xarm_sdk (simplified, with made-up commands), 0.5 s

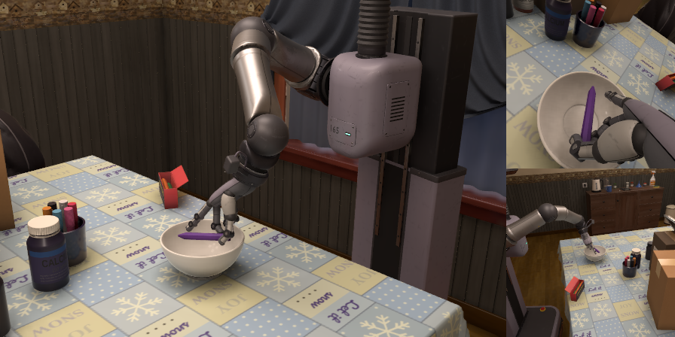R 513 134 73, 22 35 -91, 25 -92 -30, 34, tips 23 32 101, 23 121 81, 4 37 95, -8 31 49. Camera 970 908 534, -52 -78 -34, -83 55 0
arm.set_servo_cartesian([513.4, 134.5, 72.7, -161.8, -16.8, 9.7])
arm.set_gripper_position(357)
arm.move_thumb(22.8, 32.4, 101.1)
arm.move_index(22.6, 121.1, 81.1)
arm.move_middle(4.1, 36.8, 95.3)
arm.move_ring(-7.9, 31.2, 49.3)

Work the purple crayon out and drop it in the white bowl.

arm.set_servo_cartesian([513.2, 134.7, 50.4, -161.8, -16.8, 9.8])
arm.set_gripper_position(203)
arm.move_thumb(16.5, 37.3, 99.8)
arm.move_index(22.5, 120.8, 81.1)
arm.move_middle(3.9, 33.8, 92.9)
arm.move_ring(-7.8, 30.7, 49.7)
